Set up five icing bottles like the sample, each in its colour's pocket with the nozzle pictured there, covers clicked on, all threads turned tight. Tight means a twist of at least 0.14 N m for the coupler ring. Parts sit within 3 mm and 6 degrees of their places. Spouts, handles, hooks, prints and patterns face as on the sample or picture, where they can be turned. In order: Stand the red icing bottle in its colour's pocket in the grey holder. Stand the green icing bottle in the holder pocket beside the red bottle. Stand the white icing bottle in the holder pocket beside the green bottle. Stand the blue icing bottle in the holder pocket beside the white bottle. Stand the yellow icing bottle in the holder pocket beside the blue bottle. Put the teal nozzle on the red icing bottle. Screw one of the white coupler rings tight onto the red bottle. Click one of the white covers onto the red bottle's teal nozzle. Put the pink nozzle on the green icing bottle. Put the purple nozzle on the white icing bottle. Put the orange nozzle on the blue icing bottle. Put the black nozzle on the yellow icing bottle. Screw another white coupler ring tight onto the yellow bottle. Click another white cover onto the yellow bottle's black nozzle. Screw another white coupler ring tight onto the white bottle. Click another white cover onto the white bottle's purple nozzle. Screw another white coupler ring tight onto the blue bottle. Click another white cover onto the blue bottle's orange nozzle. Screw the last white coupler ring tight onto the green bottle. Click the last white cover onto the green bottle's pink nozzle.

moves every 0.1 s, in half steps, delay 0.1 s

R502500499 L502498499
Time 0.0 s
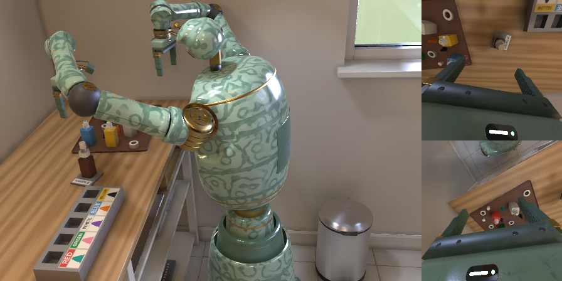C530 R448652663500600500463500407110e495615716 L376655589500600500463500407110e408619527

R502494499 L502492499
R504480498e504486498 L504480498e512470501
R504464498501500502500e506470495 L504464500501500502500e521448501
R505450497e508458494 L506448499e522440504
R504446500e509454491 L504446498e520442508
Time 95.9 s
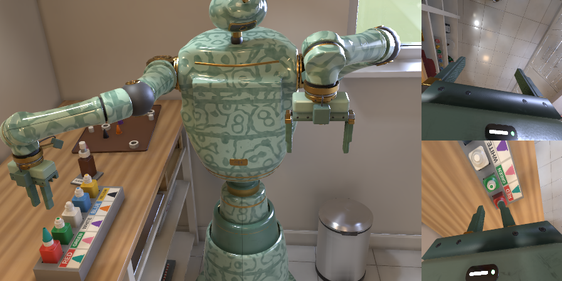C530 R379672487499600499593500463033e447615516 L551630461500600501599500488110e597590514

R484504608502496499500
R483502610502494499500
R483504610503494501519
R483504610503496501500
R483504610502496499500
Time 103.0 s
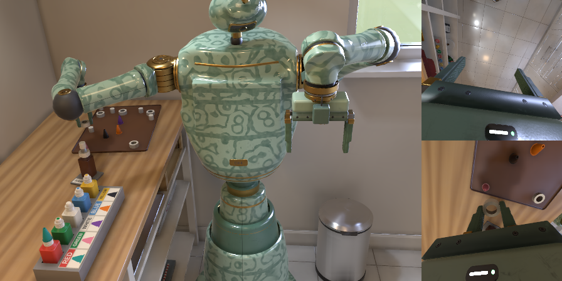C530 R370686624499600500588500547035e385635555 L551630461500600501599500488110e597590514

R494470397500466500500
R496472396498464501500e564494428
R498474397497464499500
R500476396499466498500
R502478395500466500500
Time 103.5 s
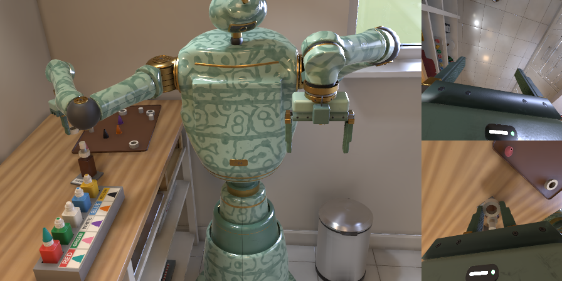C530 R368678596500600500569500573035e402633534 L551630461500600501599500488110e597590514

R504480394498464501500
R505484393497464499500
R506486395499466498500
R509488396500466500500
R512490394498466501500
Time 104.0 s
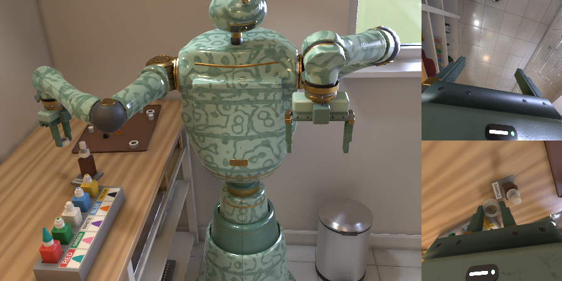C530 R369674567500600501542499591035e422630521 L551630461500600501599500488110e597590514

R513492396498466501500
R515494395497466499500
R515496395499466498500
R515498395500468500500
R515498395498466501500
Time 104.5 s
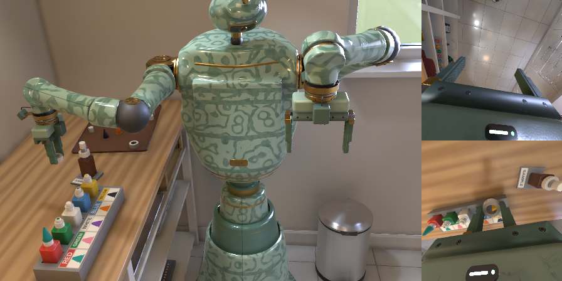C530 R373672537500600501510499599035e440628516 L551630461500600501599500488110e597590514

R516496397497466499500
R516496397497466499500
R515496395498466501500
R515496395498466501500
R515496395498468501500
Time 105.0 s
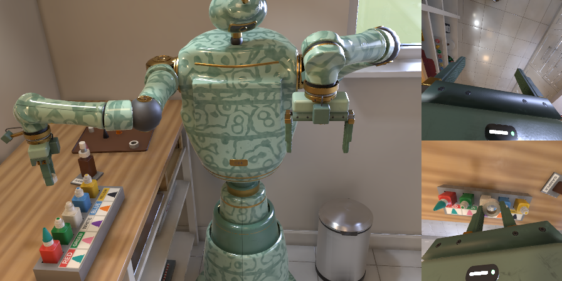C530 R377672508500600501478499598035e448627515 L551630461500600501599500488110e597590514

R513496396498468501500
R514496398497468499500
R513496403497468499500
R513498412497472499500
R509506430497478499500
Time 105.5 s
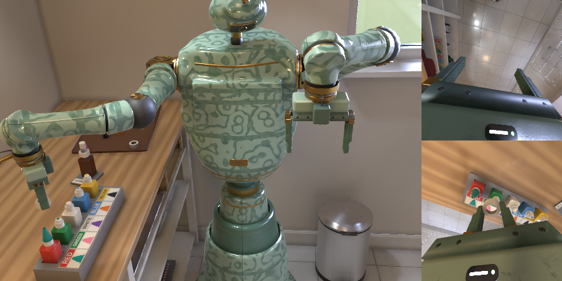C530 R380671481500600501449499586035e444625515 L551630461500600501599500488110e597590514

R505514450498484501500
R501520472498490501500
R497522490
R497516499
hold
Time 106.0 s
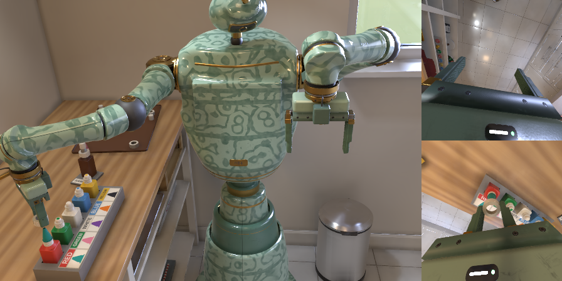C530 R382676471500600500440500580035e438627516 L551630461500600501599500488110e597590514

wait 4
R500500500
hold
hold
hold
R502510504
R504520503
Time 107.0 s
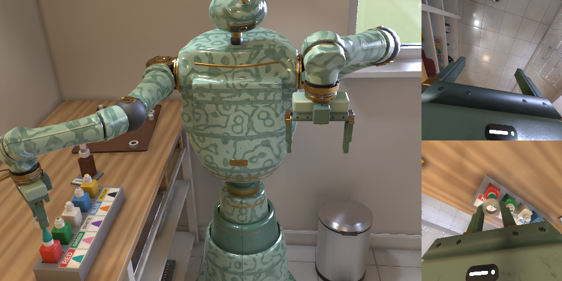C530 R381676470500600500441500580035e438627517 L551630461500600501599500488110e597590514

R503530501
R501538502e503516501
R501540502
R500536500
R500528500
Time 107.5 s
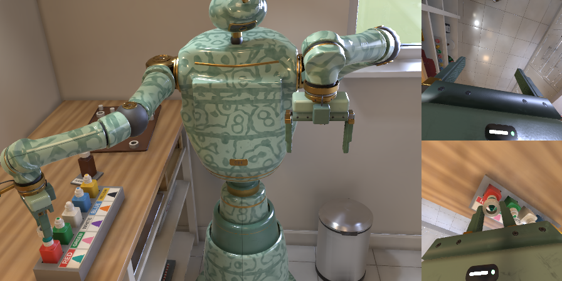C530 R382685471500600500441500580035e438632516 L551630461500600501599500488110e597590514

R500518500
R501512502
R501508502500506500500
R501506502499540498500
R500506500501578497500
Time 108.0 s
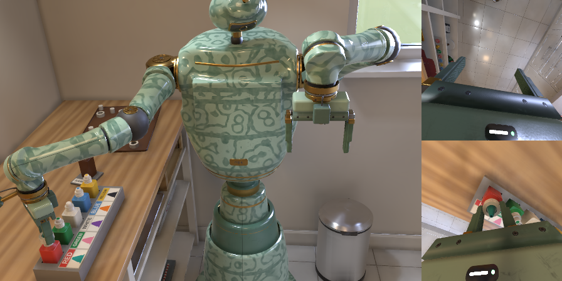C530 R382689471499600500442500581035e438635517 L551630461500600501599500488110e597590514

R502506499502598499500
R500506500501606497500
R500506500501610497500
R500506500501612497500
R500506500501612497500
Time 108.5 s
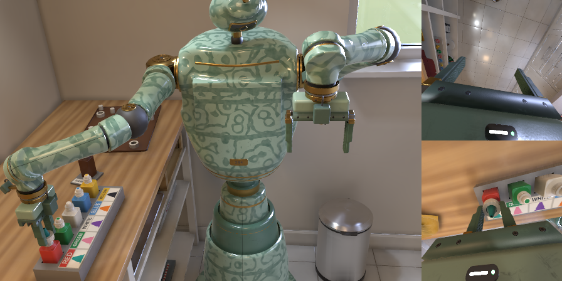C530 R382689470499600500526500597035e438633517 L551630461500600501599500488110e597590514

R500506500501612497500
R500506500501610497500
R500506500501610497500e496488500
R498506501501610497500
R498506501500612496500
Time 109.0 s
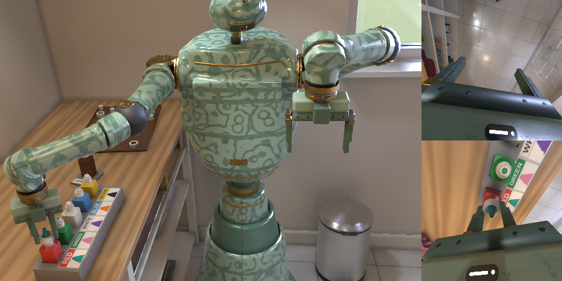C530 R381690470499600500596501527035e438630517 L551630461500600501599500488110e597590514

R498506501498612496500
R500506500499612498500
R500506500501610497500
R500506500498610496500
R499504503498610496500
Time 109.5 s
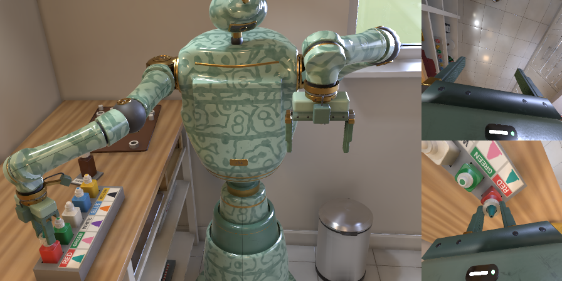C530 R381690470499600501565501424035e437628517 L551630461500600501599500488110e597590514

R501504502498612496500
R501504502499612498500e497490499
R500504500499612498500
R501504502499612498500
R501504502499612498500
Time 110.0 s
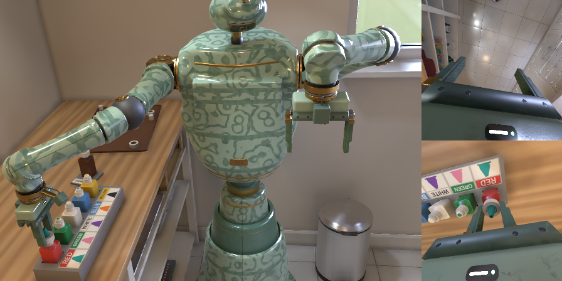C530 R381690471499600500467500406035e437626517 L551630461500600501599500488110e597590514

R501504502499610498500
R501504502499608498500
R500504500499600498500
R502504499499584498510
R500504500499550498500
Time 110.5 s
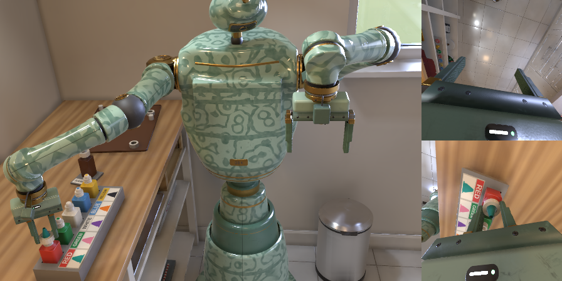C530 R381690471500600500406500467035e437625517 L551630461500600501599500488110e597590514

R500502500500518500500
hold
hold
hold
hold
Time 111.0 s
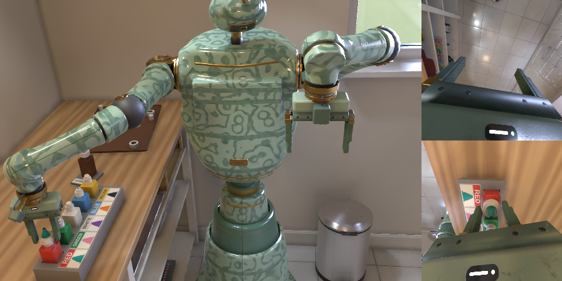C530 R381691471500600500401500489045e437626517 L551630461500600501599500488110e597590514

R501498502500464500500e500494500
R502498504500428500500
R502498504498406501500
R501500502498396501500
R500500500501392502500
